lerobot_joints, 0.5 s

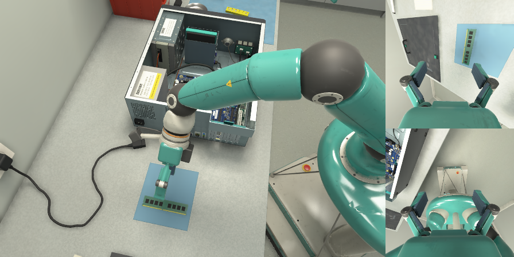R joints -40 33 75 -15 85 44, 437 33 352, 0 0 -100, 0 -100 0, 96. L joints 53 25 95 -62 56 37, 230 686 145, -41 43 -81, 64 -50 -59, 96. Torso joints 525. Camera 16 729 809, 43 -24 -87, -44 -90 2
{"right_j1.pos": -40.3, "right_j2.pos": 33.1, "right_j3.pos": 75.4, "right_j4.pos": -15.2, "right_j5.pos": 85.0, "right_j6.pos": 43.5, "right_grip.pos": 100, "left_j1.pos": 52.8, "left_j2.pos": 24.7, "left_j3.pos": 94.8, "left_j4.pos": -62.2, "left_j5.pos": 56.4, "left_j6.pos": 37.5, "left_grip.pos": 100, "t1.pos": 524.6}

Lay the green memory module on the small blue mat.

{"done": true}
